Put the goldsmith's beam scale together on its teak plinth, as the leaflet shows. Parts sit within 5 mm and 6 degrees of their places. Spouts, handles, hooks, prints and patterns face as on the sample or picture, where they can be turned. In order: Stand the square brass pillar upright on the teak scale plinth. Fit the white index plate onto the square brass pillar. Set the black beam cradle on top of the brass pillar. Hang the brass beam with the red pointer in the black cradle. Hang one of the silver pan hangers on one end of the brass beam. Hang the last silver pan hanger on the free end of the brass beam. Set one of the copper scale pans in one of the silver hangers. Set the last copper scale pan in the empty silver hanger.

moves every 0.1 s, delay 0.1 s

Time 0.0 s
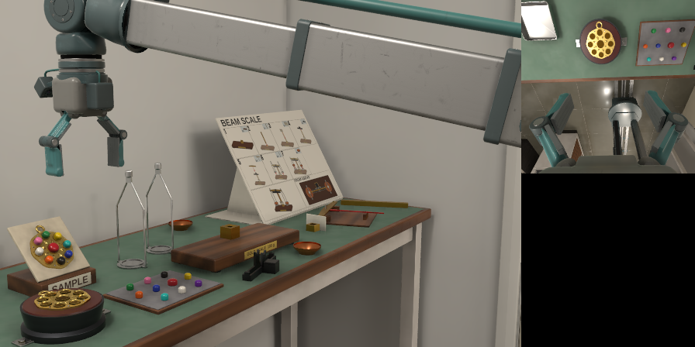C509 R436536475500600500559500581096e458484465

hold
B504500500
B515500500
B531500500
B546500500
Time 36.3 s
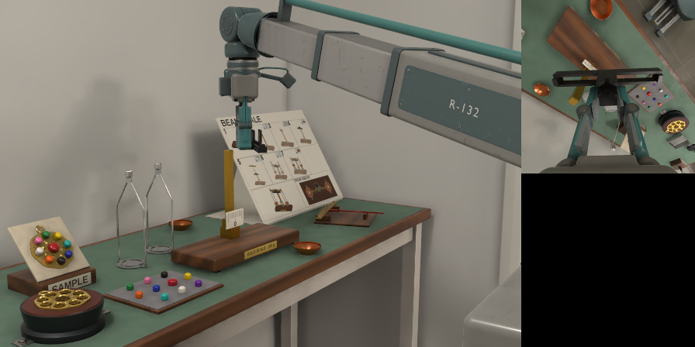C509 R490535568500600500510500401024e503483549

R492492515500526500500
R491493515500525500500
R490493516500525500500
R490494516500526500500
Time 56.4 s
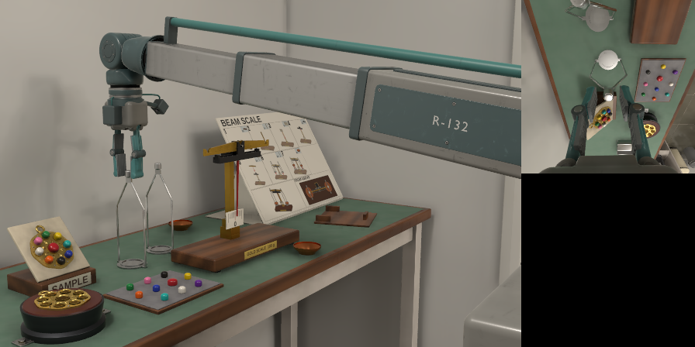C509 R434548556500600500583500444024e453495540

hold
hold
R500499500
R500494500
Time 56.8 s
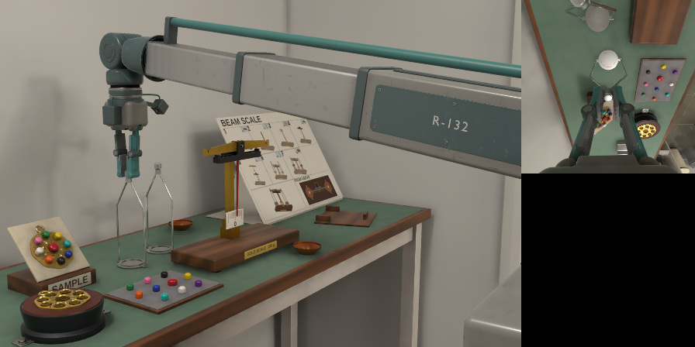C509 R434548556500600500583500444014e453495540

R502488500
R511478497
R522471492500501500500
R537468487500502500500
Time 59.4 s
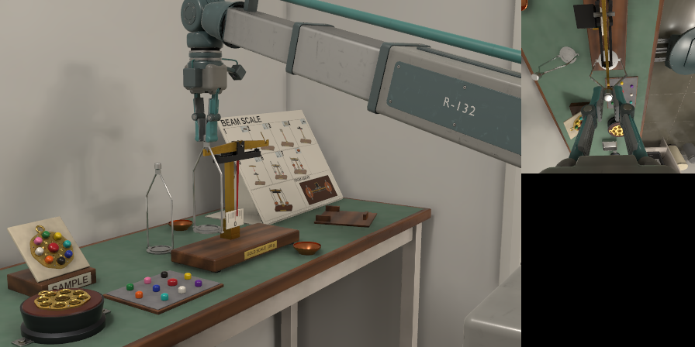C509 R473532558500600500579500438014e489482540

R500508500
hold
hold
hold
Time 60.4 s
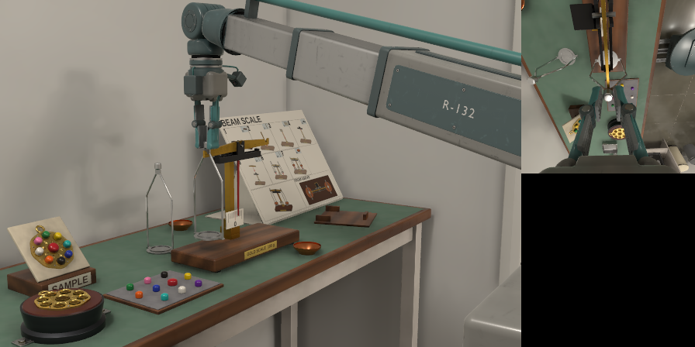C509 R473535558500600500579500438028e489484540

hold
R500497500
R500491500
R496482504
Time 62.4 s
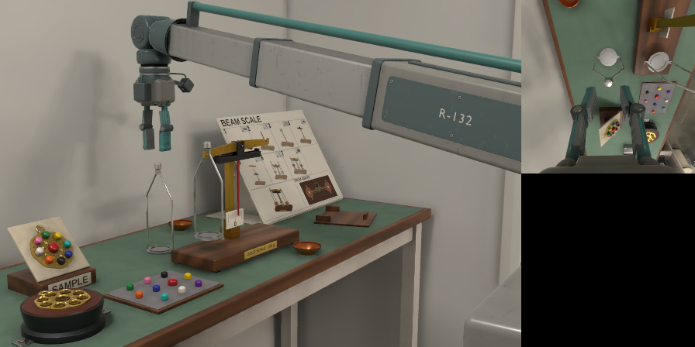C509 R444538581500600500581500441035e461486563

R501511500
R501520500
R501525500
R500524500
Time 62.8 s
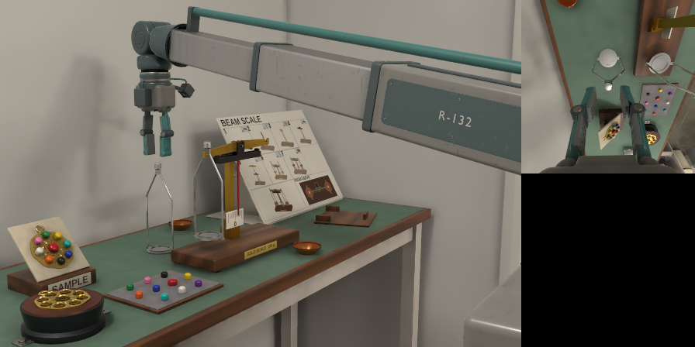C509 R445543581500600500581500441035e461490563

R500519500
R500512500
hold
hold
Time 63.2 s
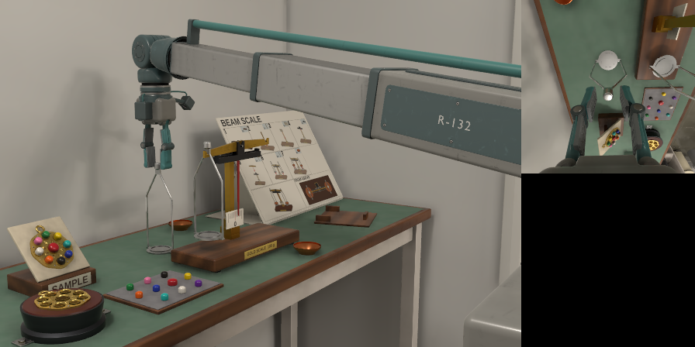C509 R445548581500600500581500441035e461495562

hold
hold
R500500500500500500465
hold
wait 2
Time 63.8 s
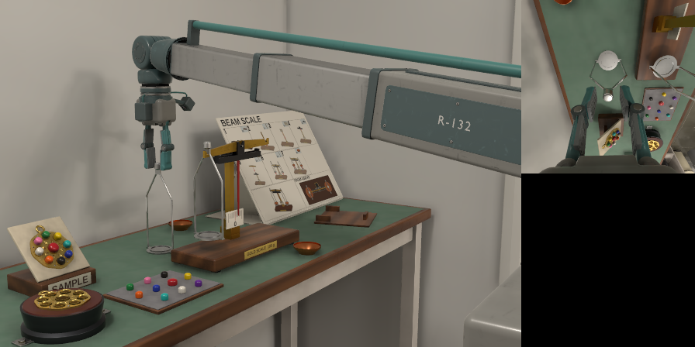C509 R445548581500600500581500441026e461495562

hold
hold
hold
hold
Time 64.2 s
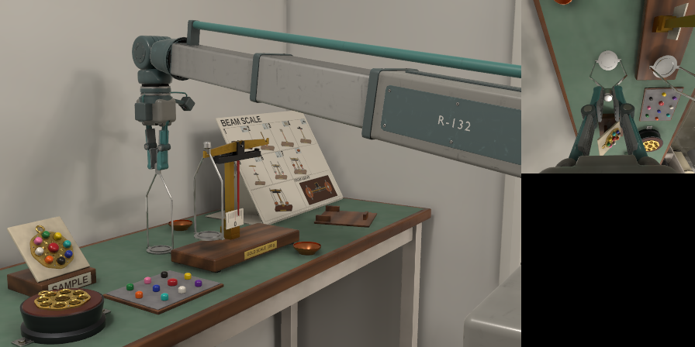C509 R445548581500600500581500441014e461495562

R500496500
R500490500
R506483505
R518477513
R532476524
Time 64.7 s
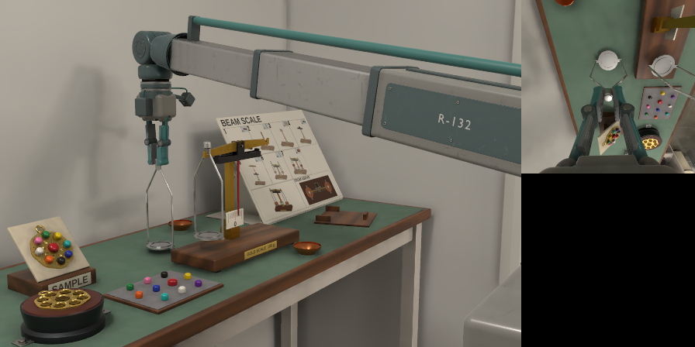C509 R446544582500600500581500441014e463491564

R545479534
R552483539
R556485541500501500500
R559486538
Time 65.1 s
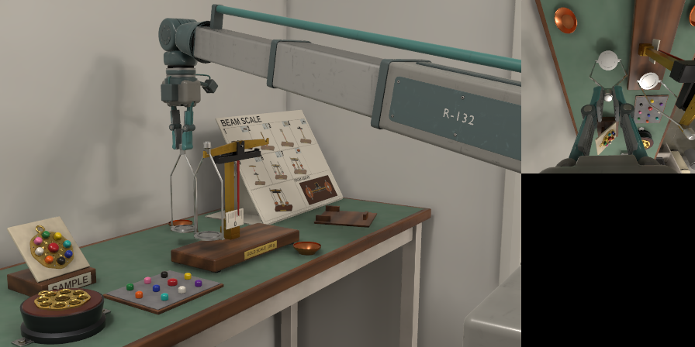C509 R461538594500600500581500441014e476486574

R562486534
R565486528
R567485522500501500500
R569485517
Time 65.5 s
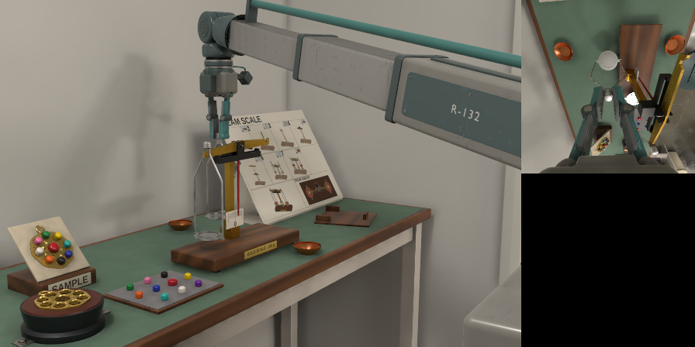C509 R482533604500600500580500440014e494482583

R570485512
R565487506500501499500
R557490499
R539493492
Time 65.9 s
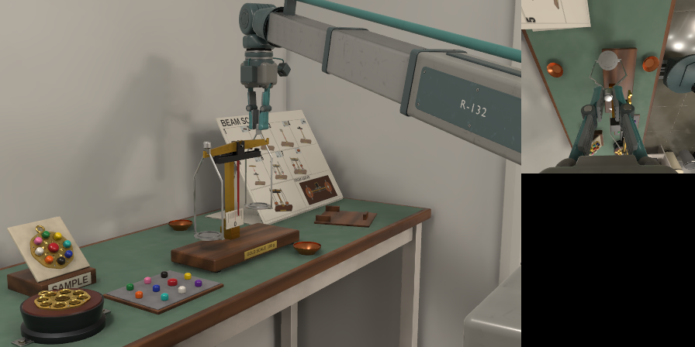C509 R501529607500600500580500440014e509479585

R518497487
R503499488
R497501492
hold
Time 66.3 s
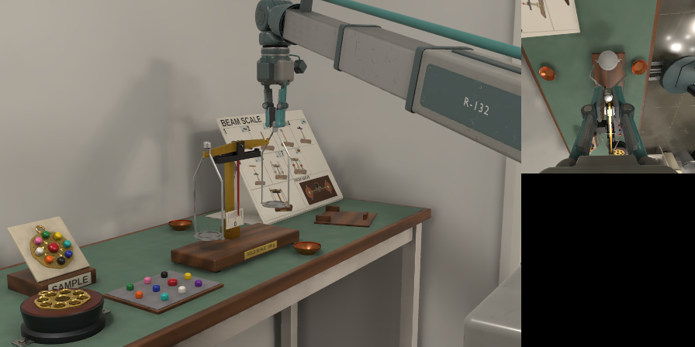C509 R507528603500600500580500439014e517477581

hold
hold
R497500496
R493500491
R489501484
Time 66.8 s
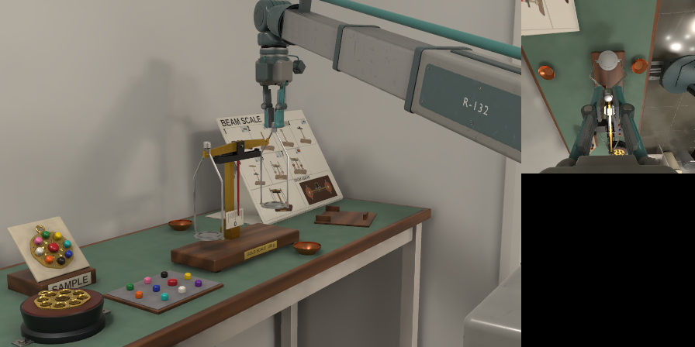C509 R506529602500600500579500439014e516478580

R486502480
R487506483
R490509488
R495511494
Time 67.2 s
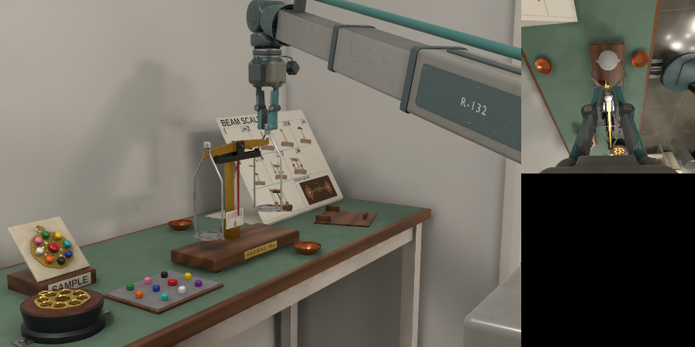C509 R502530596500600500580500439014e513479575

R498511497
R500509499500500501500
R500507500
R500505500
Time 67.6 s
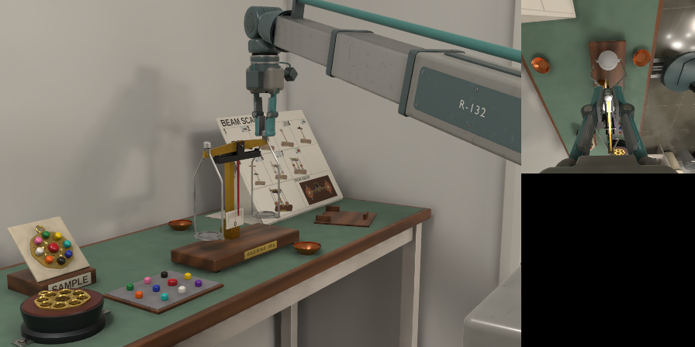C509 R502533596500600500579500439014e513482574

hold
hold
hold
hold
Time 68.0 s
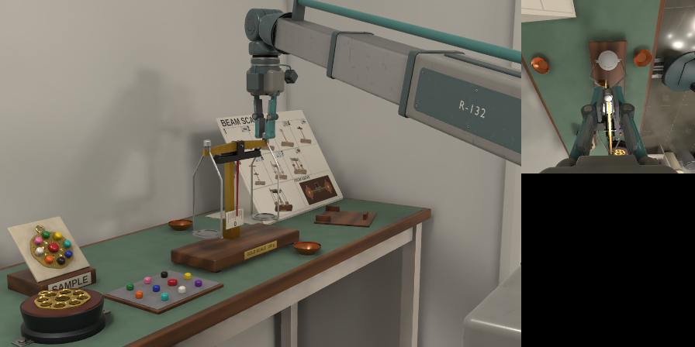C509 R502534596500600500579500439014e513482574

R500500500500500500512
hold
hold
hold
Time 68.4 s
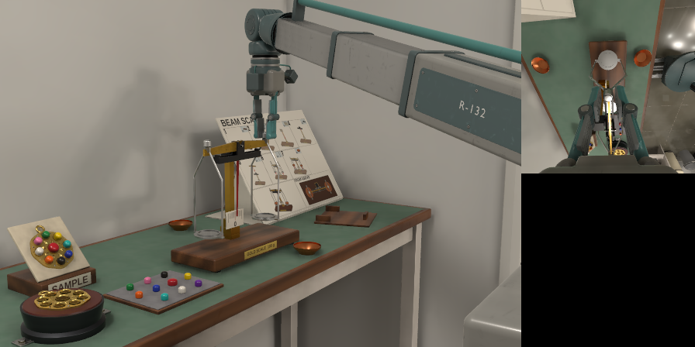C509 R502534596500600500579500439026e513482574

hold
R500496500
R500490500
R504478498501500501500
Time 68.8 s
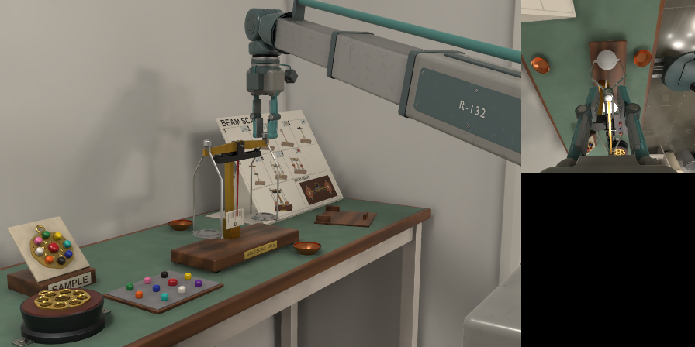C509 R502533596500600500579500439026e513482574

R510468495502498503500
R520476490503495507500
R530498484505491512500
R536524481506489516500
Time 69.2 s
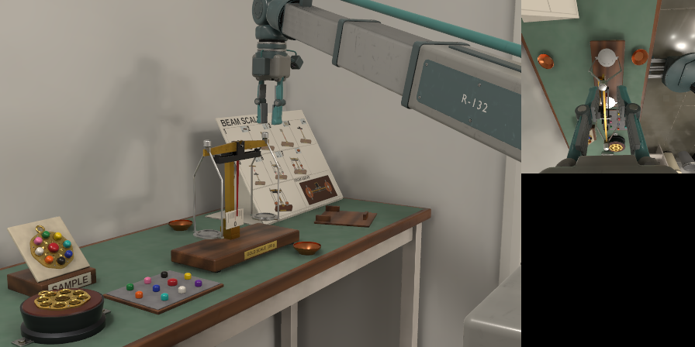C509 R505525594495600502581505442026e517475572

R537541480507487518500
R536550481507487519500
R534555482508486519500
R534556482508487519500
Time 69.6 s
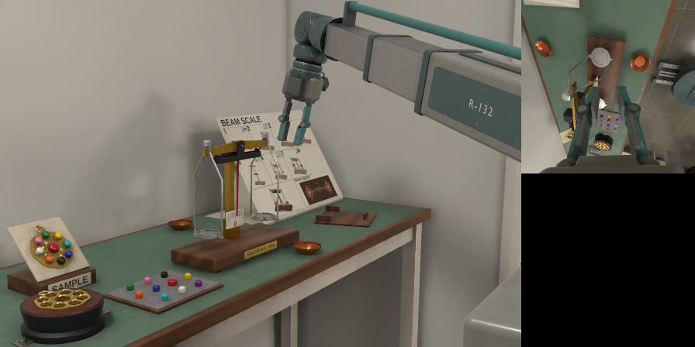C509 R518540587473596508586528456026e542491560

R534556481508487519500
R534556481507487518500
R534557482508487518500
R534557482508486518500
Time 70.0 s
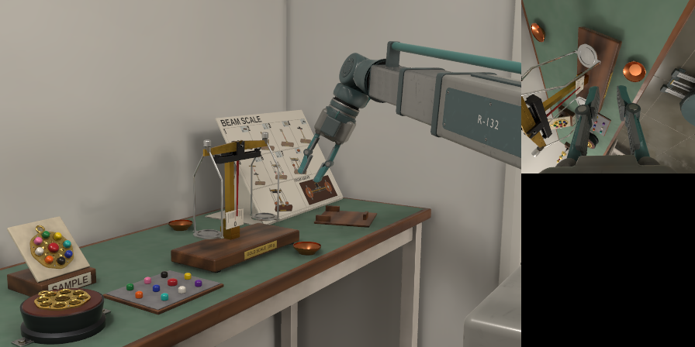C509 R528556582454588510584546470026e558506553

R534556481508487519500
R531554482507487518500
R525552484506489516500
R514543489505492511500
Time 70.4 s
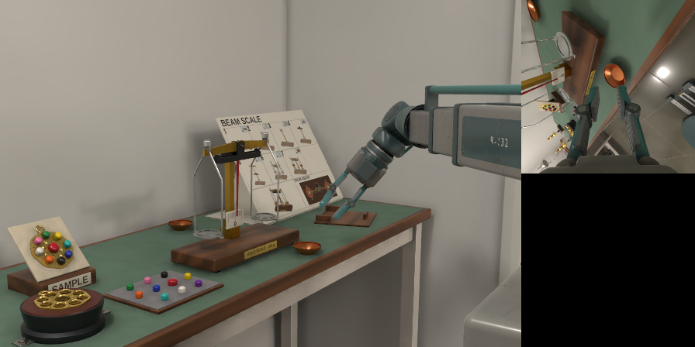C509 R539576575434575508574566488026e580532546

R503531495503495506500
R496518498
hold
hold
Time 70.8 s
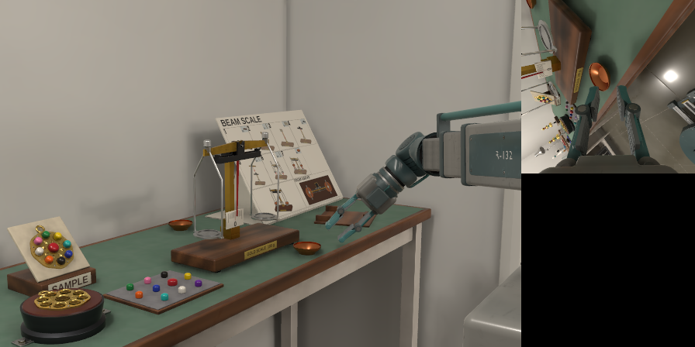C509 R539584574430571507570571493026e582541545

hold
hold
R496504500500500500487
R492508501
R486514502
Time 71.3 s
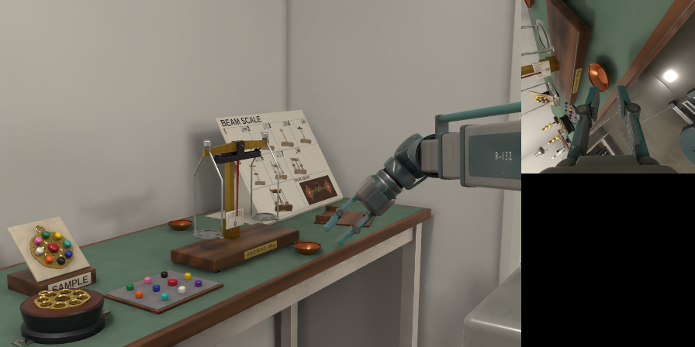C509 R538585574430571507570571493019e581542545

R482518502
R483517502
R487514501
R493508501
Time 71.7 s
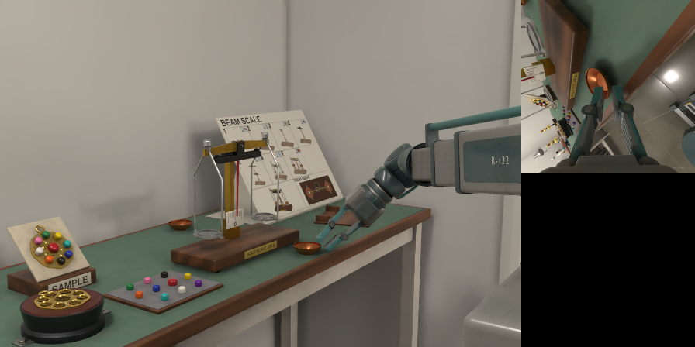C509 R533591575430571507570571493013e577546546

R496504500
hold
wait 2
R500500500500500500487
hold
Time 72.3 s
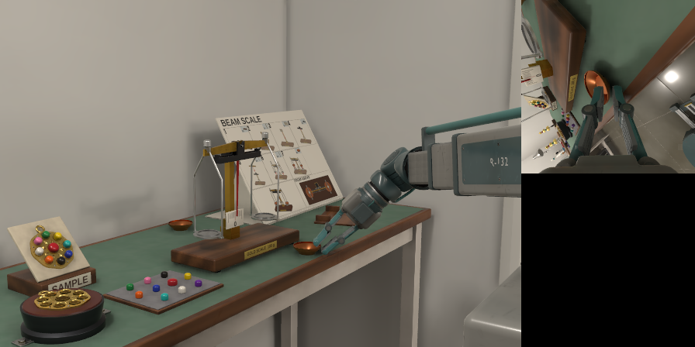C509 R532592575430571507570571493013e576547546

hold
hold
hold
hold
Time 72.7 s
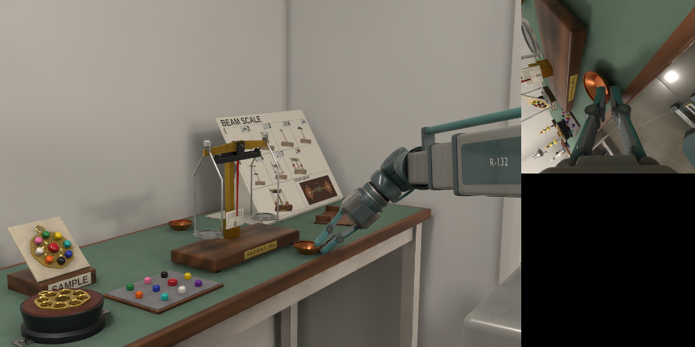C509 R532592575430571507570571493006e576547546

R500497500
R500492500
R499482505500499500500
R499473514500496500500
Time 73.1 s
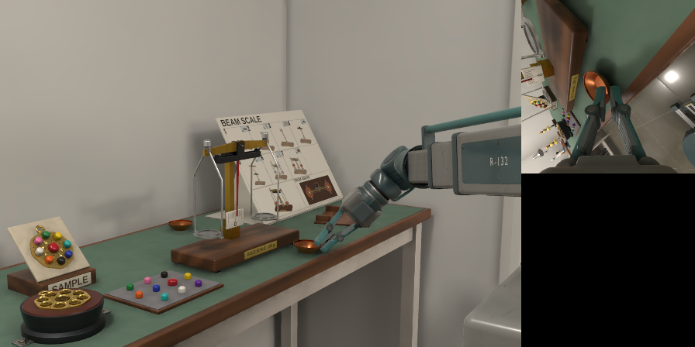C509 R532589575430571507571571494006e576545547

R497466527500492500500
R496464541500488500500
R494466552500485501500
R491470558500484501500
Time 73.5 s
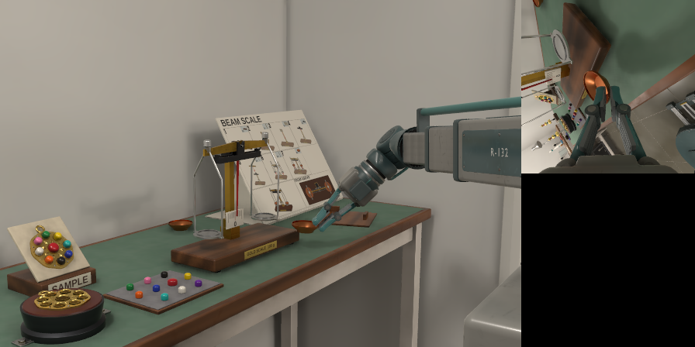C509 R531580583430571501571570500006e575538555

R488477561500483501500
R485482562501483501500
R482489559501483501500
R479494552501485501500
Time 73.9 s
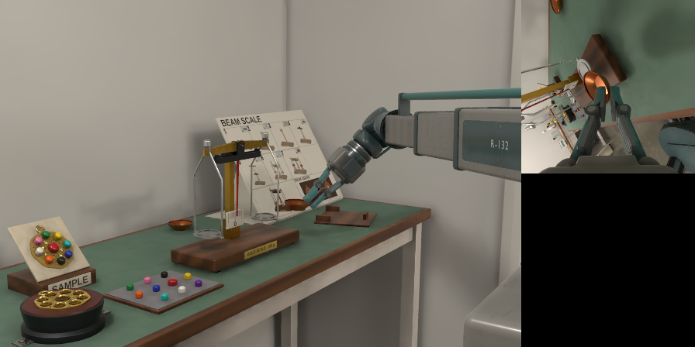C509 R527572605430570486569571515006e570531588

R479498537500488501500
R482502516
R488503502
R494503496
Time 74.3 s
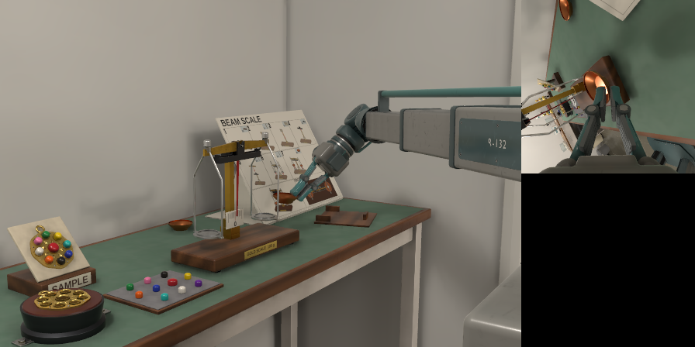C509 R521572614432570479566572522006e564531601

R498501497
hold
hold
R497500496501500498500
R493501490501500497500
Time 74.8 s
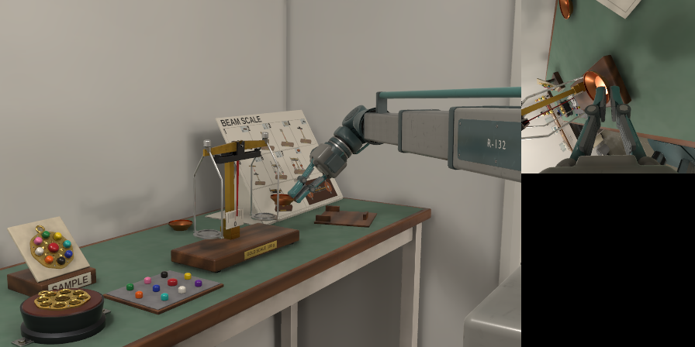C509 R520572613432570479566572522006e563531600

R486502481501500496500
R480503473500500496500
R477503468
R476503468
